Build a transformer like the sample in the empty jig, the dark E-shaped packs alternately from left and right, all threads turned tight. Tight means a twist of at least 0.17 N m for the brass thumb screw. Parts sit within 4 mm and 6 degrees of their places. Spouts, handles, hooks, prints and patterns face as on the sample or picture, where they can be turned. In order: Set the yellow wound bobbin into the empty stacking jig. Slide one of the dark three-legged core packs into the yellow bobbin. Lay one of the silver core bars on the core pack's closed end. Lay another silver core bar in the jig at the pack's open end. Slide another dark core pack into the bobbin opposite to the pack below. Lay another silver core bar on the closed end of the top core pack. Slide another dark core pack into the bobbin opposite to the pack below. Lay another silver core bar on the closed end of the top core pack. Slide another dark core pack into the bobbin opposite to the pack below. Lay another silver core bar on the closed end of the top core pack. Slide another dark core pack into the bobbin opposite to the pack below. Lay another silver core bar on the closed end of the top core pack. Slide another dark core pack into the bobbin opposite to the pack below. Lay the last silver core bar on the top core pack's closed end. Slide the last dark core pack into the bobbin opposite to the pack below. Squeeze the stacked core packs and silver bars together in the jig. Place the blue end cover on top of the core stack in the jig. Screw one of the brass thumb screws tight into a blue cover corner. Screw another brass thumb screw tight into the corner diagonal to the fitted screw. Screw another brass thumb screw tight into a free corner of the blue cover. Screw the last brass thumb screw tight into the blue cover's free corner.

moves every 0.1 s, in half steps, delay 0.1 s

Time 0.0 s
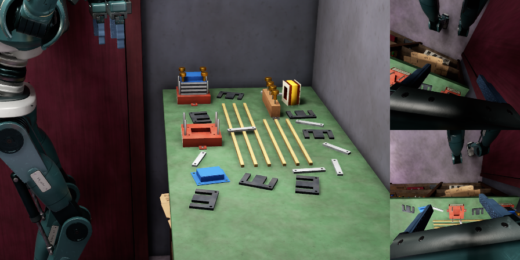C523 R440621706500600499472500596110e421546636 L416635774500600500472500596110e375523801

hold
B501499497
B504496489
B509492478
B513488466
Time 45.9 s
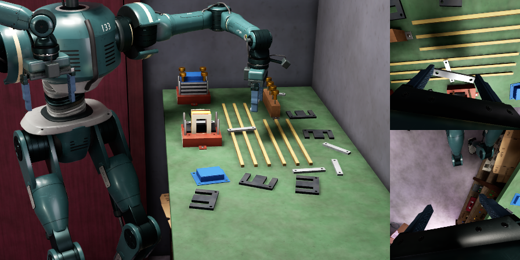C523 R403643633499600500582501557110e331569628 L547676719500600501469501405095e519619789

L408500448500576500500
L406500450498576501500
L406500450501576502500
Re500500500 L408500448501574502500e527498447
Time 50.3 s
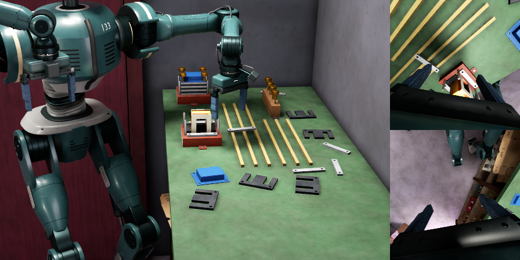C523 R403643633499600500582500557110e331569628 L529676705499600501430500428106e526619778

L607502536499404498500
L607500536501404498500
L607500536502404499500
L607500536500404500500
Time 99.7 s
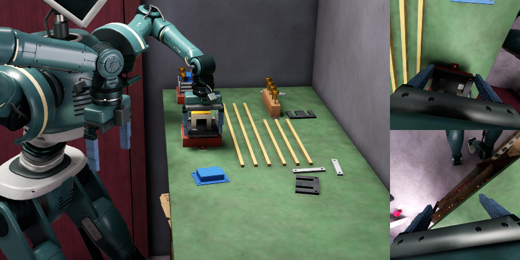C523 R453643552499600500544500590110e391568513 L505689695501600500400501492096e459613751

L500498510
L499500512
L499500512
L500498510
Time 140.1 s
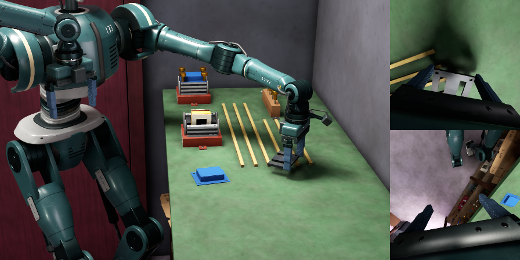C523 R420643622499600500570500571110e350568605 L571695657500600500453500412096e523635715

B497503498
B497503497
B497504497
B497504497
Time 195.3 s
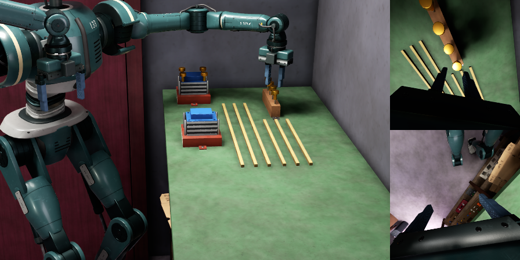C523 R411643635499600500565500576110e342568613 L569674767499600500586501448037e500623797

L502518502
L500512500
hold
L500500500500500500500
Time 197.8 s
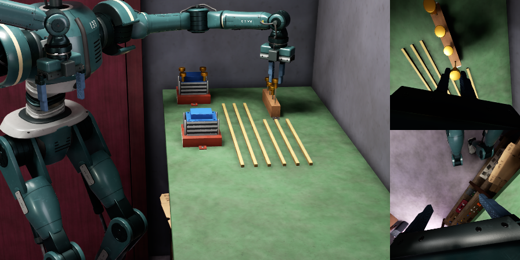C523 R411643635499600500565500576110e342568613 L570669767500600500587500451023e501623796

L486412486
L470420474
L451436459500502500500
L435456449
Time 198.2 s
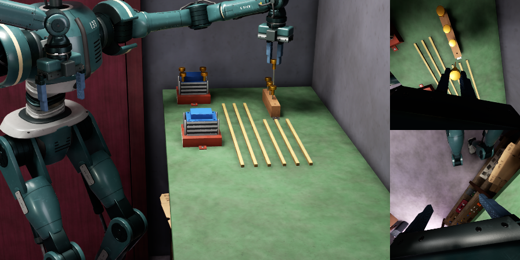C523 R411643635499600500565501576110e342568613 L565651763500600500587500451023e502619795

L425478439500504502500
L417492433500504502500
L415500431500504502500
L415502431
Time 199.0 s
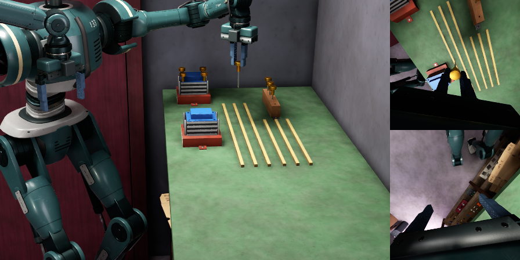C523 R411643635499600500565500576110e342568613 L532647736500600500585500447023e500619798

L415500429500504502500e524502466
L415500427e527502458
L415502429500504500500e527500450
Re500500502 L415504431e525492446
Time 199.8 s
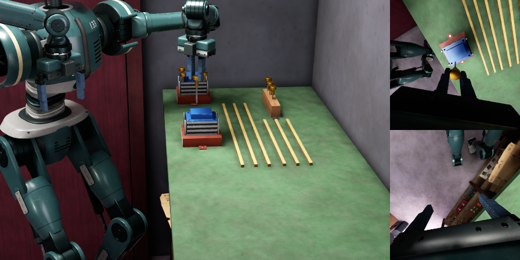C523 R411643635499600500565501576110e342568613 L499651708500600500582500443023e509618780

L478552482500502500500e504516488
L494536494
L500520500
hold
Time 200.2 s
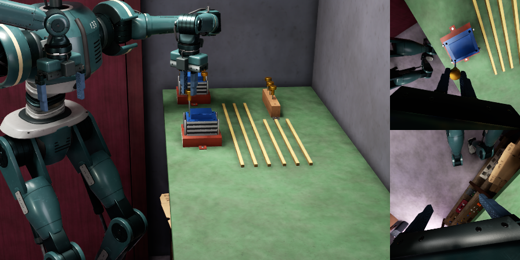C523 R411643635499600500565500576110e342568613 L494660705500600500582500442023e510621776

hold
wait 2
L500502500504500500500
L500506500
L500510500
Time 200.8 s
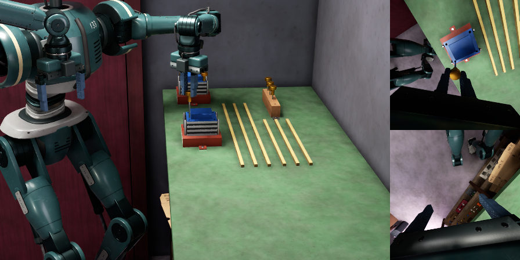C523 R411643635499600500565500576110e342568613 L495661705500600502582501442023e510621776

L500510500
L500510500
L500510500
L500512500
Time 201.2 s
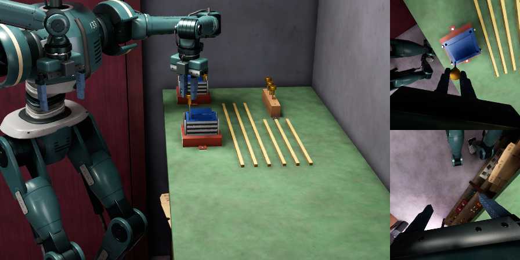C523 R411643635499600500565500576110e342568613 L495664705500600502582501442023e510622776

L500512502
L500512502
L500510500
L500510500
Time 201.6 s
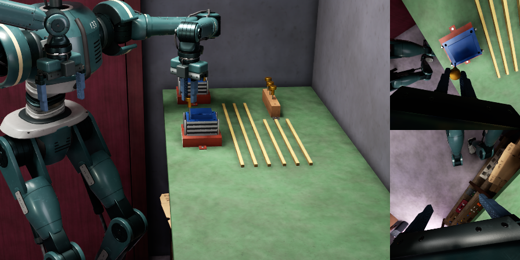C523 R411643635499600500565500576110e342568613 L495666705500600502582501442023e510623776

L500510500
L500512500
L500512500
L500510500
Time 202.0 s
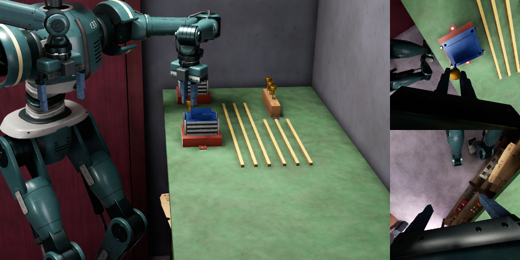C523 R411643635499600500565500576110e342568613 L495669705500600502582501442023e510624777

L500510500
L500510500
L500510500
L500512500
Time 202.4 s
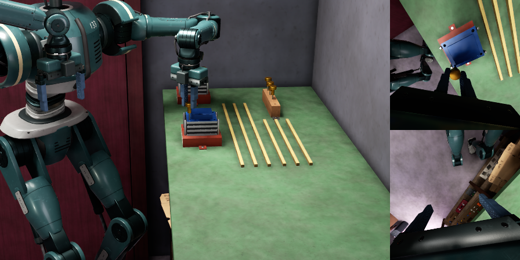C523 R411643635499600500565500576110e342568613 L495671705500600502582501442023e510625777

L500512500
L500510500
L500510500
L500512500
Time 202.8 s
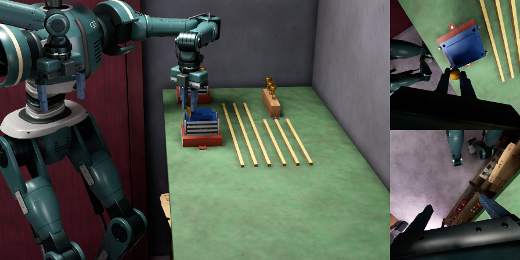C523 R411643635499600500565500576110e342568613 L495674705500600502582501442023e509626777

L500512500
L500510500
L500508500
hold
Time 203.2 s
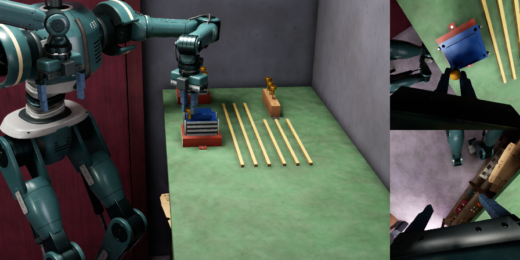C523 R411643635499600500565500576110e342568613 L495676705500600502582501442023e509627777

hold
hold
L500498502502532502500
L500498502502568502500
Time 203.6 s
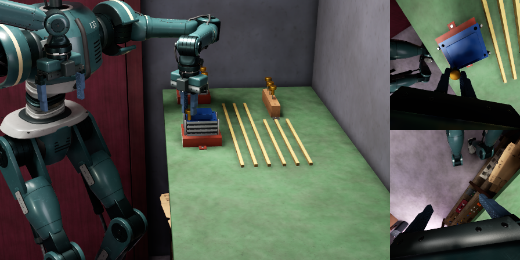C523 R411643635499600500565500576110e342568613 L495676705500600502580501441023e509627777

L500498502500596502500
L500498502502608504500
L500498502502616504500e502492502
L502498502502618504500
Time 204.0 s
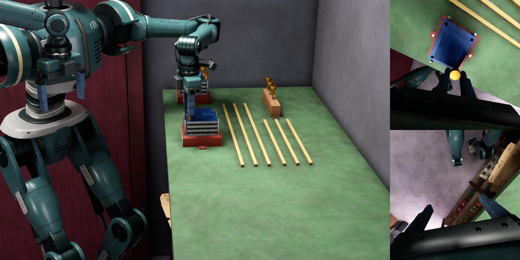C523 R411643635499600500565500576110e342568613 L494676705500600502523502403023e509627777

L502498502502618502500
L502498500500616502500
L502498500500616502500
L500498500500618502500
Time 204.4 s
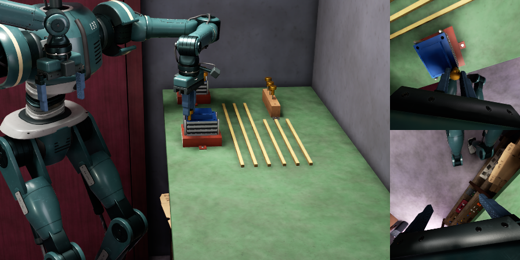C523 R411643635499600500565500576110e341569613 L495676705500600502434502425023e509627777

L500498500500618502500e500492500
L500498500500618504500
L500498500500618504500
L500498500500616504500
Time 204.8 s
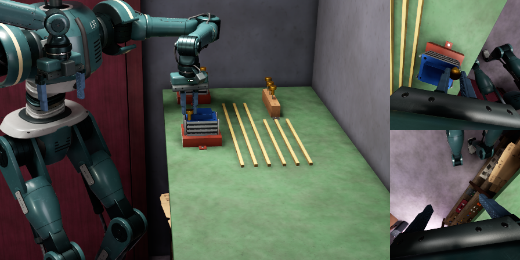C523 R411643635499600500565500576110e342568613 L495676705501600502401501490023e509626777

L500498500500616504500
L498498500502618506500
L498498500502618506500e502492498
L498498500502618506500
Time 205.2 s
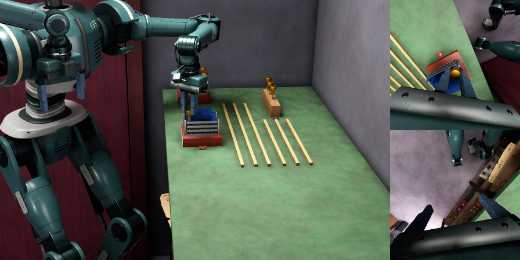C523 R411643635499600500565501576110e342568613 L495676705501600502427500568023e509626777

L498498500502616504500
L498498500502618504500
L498498500502618504500
L498498500502618504500
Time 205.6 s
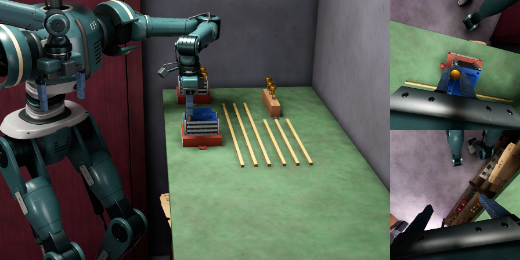C523 R411643635499600500565500576110e341569613 L495676705501600501503499600023e509625778

L498498502502616504500e500496496
L498498502502618504500
L498498502502618502500
L498498502502614502500
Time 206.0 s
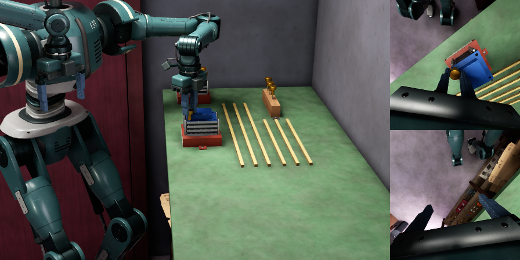C523 R411643635499600500565500576110e342568613 L495676705501600502583499555023e509625777

L498496502502602502500
L498498502502584504511e502490498
L498498502502548502500
L500498502502508502500
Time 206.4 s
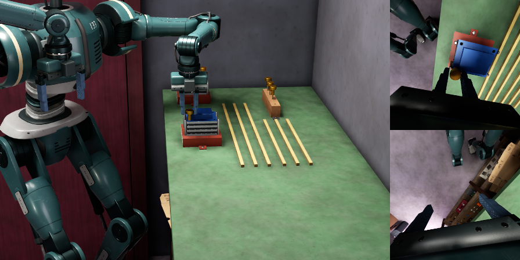C523 R411643635499600500565501576110e342568613 L495676705500600502600500501032e509625777

L500500502500468500500
L502500500500436500500
L500500500500408498500
L500500500502390498500
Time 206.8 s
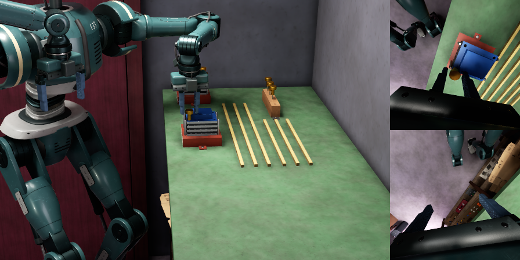C523 R411643635499600500565500576110e341569613 L495676705500600502595499531034e509624777

L500502500502384498500
L500500500500382498500
L500500500500382496500
L500500500500380496500e500494504
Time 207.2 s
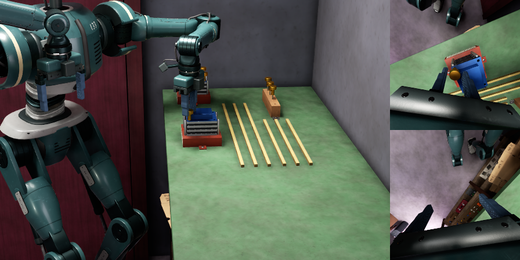C523 R411643635499600500565500576110e341569613 L495676705500600502541498591034e510625777

L500502500500380498500
L500500500500382498500
L500502500500380498500
L500500500500380496500
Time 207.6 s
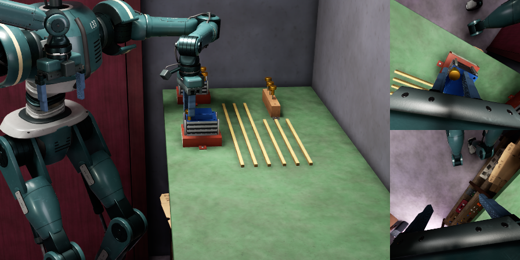C523 R411643635499600500565500576110e342568613 L495676705500600503457498590034e509625777

L500500500500380498500
L500500500500380498500
L500500500500380498500e500496502
L500500500500382498500
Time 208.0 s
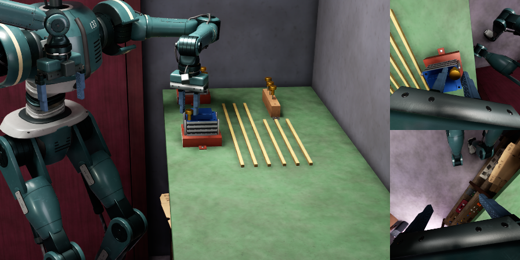C523 R411643635499600500565500576110e342568613 L495676705500600502401500515034e509626777

L500500500500382498500
L500502500502380498500
L500500500502380498500
L500500500500382496500
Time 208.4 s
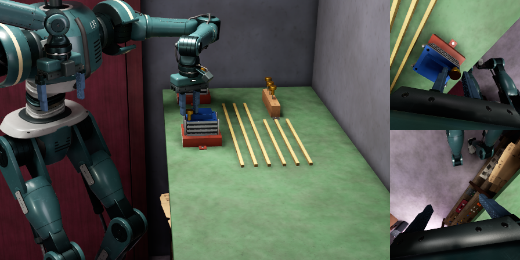C523 R411643635499600500565500576110e342568613 L495677705500600502418501443034e509626777

L500500500500382496500e500498500
L500500500500380498500
L500500500500380498500
L500502500502382498500
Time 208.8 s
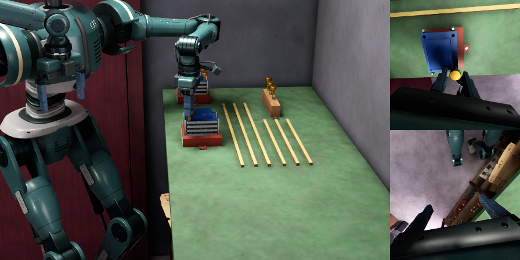C523 R411643635499600500565500576110e342568613 L495676705500600502490502400034e509627777

L500500500502382498500
L500500500500382498500e500496500
L500500500500394498500
L500500500500414498477
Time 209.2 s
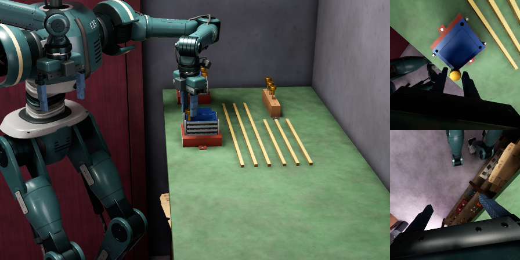C523 R411643635499600500565500576110e342568613 L495677705500600502568502427034e509627777

L500500500500448498500
hold
hold
hold
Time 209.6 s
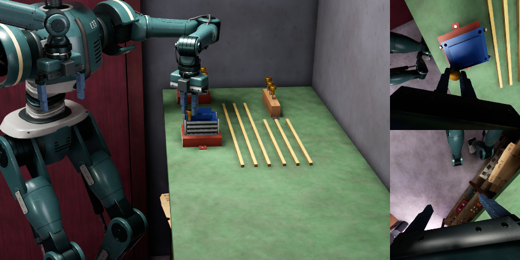C523 R411643635499600500565500576110e342568613 L495677705501600502587501451023e509627777

hold
L500500502500534502500
L500500502500570502500
L500500502500596502500
L498500502502612504500
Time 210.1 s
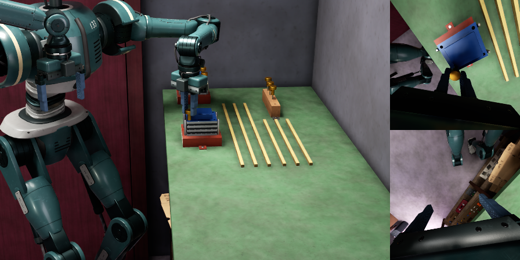C523 R411643635499600500565500576110e342568613 L495677705501600502573501432023e509627777

L498500502502618504500e500496496
L498500502502620504500
L498500502502620504500
L498500502502620504500
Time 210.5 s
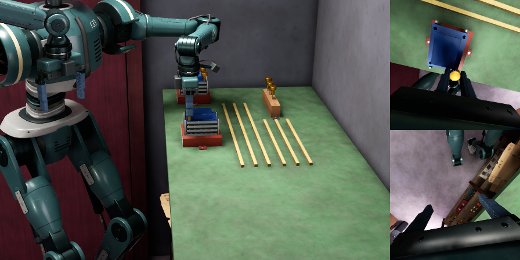C523 R411643635499600500565500576110e342567613 L495677705501600501500501400023e509627777

L498500502502618504500
L498500502502620504500e502492496
L498500502502620504500
L498500502502620504500
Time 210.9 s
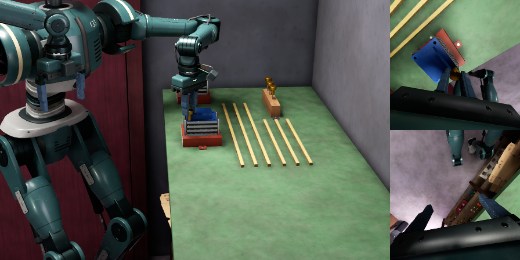C523 R411643635499600500565501576110e342568613 L495677705501600502424502436023e509626777

L500500502502620504500
L500500502500620504500
L500500502500620504500
L500500502502618506500e500496500
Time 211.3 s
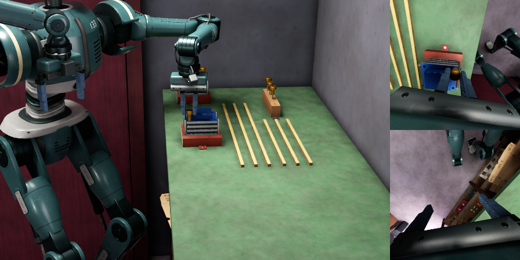C523 R411643635499600500565500576110e342568613 L495677705501600502404501527023e509626777

L500500502502618506500
L500500502502620504500
L500500502502620504500
L500500502502618504500
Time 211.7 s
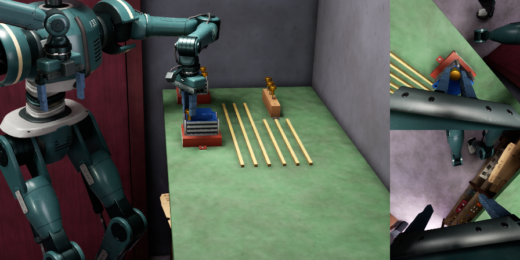C523 R411643635499600500565500576110e342567613 L495677705501600501449499586023e509626777

L500500502502618504500e502490500
L500500502502620504500
L500500502502620502500
L500500502502620502500
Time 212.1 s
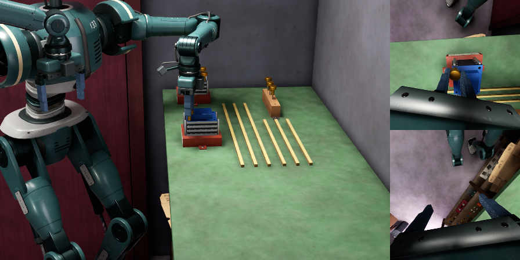C523 R410644635499600500565501576110e342568613 L495677705500600501532499595023e509625778

L500500502502620502500
L500500502502618502500
L500500502502604502500
L500500502502586502511
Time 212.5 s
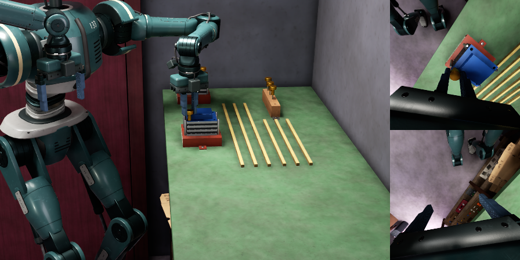C523 R411643635499600500565500576110e342568613 L495677705501600502593499538023e509625778

L500500502502550502500
L500500500500510502500
L500500498500468500500e500496496
L500500500500436500500
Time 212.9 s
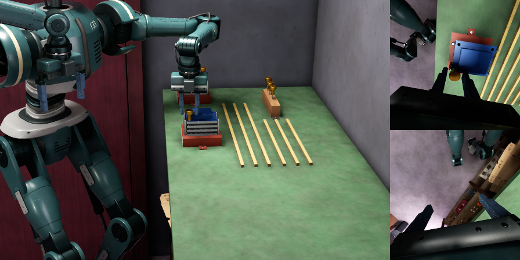C523 R411643635499600500565500576110e342568613 L495677705500600502600500500034e509626778

L498500500500408498500
L500500500500390498500
L500500500500384498500e500498498
L500500500500380498500
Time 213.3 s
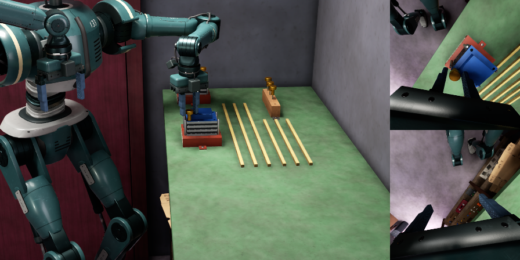C523 R411643635499600500565500576110e342567613 L495677705500600502582498557034e509626777

L500498500500380498500
L500500500500382498500
L500500500500382498500
L500500500500382498500e500498498
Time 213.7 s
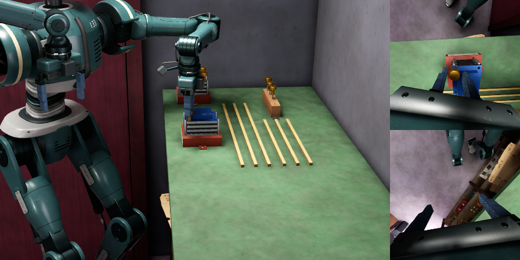C523 R411643635499600500565500576110e342567613 L495677705500600502509498600034e509626777

L500500500500380498500
L500500500500380498500
L500500500500380498500
L500500500500382498500e500498500
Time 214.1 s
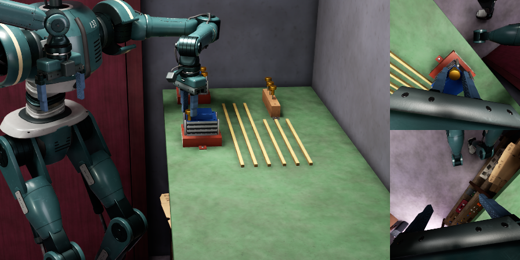C523 R411643635499600500565500576110e342568613 L495677705500600502423499564034e509626777

L500500500502382498500
L500500500502382498500
L500500500500380498500
L500500500500380496500
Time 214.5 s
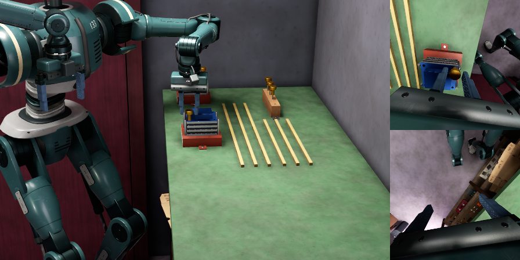C523 R411643635499600500565500576110e342568613 L495677705500600503400500494034e509626777

L500500500500382496500e500498498
L500500500500382498500
L500500500500380498500
L500500500502380498500
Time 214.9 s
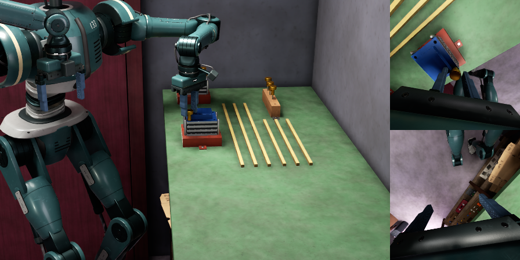C523 R411643635499600500565500576110e342568613 L495677705500600502440502420034e509626777

L500500500502382498500
L500500500500382498500e500496502
L500500500500380496500
L500500500500384498500
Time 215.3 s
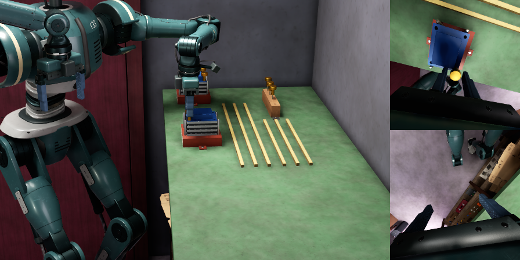C523 R411643635499600500565500576110e342568613 L495677705500600502522502402034e509627777

L500500500500396498500
L500500500500414498477
L500500500500448500500
hold
